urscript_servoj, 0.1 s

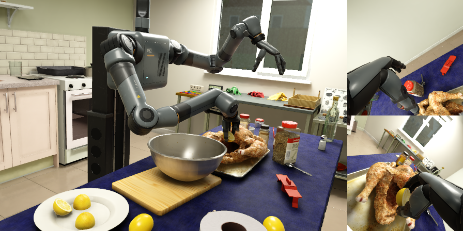R joints 30 20 -48 105 60 -63 -30, 454 121 144, 1 20 -98, 0 98 20, 45, tips 17 16 123, 26 77 124, 6 77 124, -14 43 56. L joints 46 65 -19 122 61 -97 49, 570 235 445, 0 0 -100, -100 0 0, 96, tips 17 13 122, 29 -106 123, 6 -107 125, -18 -107 121. Torso joints 710. Base. Camera 746 -1129 509, -41 89 -22, 90 43 6
servoj([0.5302, 0.3516, -0.8378, 1.8314, 1.0460, -1.0996, -0.5203]) # right
rq_move(137) # right
set_thumb([0.017, 0.016, 0.123]) # right
set_index([0.026, 0.077, 0.124]) # right
set_middle([0.006, 0.077, 0.124]) # right
set_ring([-0.014, 0.043, 0.056]) # right
servoj([0.8086, 1.1307, -0.3393, 2.1261, 1.0577, -1.6845, 0.8639]) # left
rq_move(0) # left
set_thumb([0.017, 0.013, 0.122]) # left
set_index([0.029, -0.106, 0.123]) # left
set_middle([0.006, -0.107, 0.125]) # left
set_ring([-0.018, -0.107, 0.121]) # left
set_torso([0.710])
set_base([0.000, 0.000, 0.0000])

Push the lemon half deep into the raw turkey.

servoj([0.5221, 0.3184, -0.8712, 1.7709, 1.0163, -1.0525, -0.5360]) # right
rq_move(176) # right
set_thumb([0.018, 0.026, 0.122]) # right
set_index([0.027, 0.074, 0.125]) # right
set_middle([0.006, 0.070, 0.123]) # right
set_ring([-0.013, 0.043, 0.056]) # right
set_base([0.000, 0.000, 0.0001])
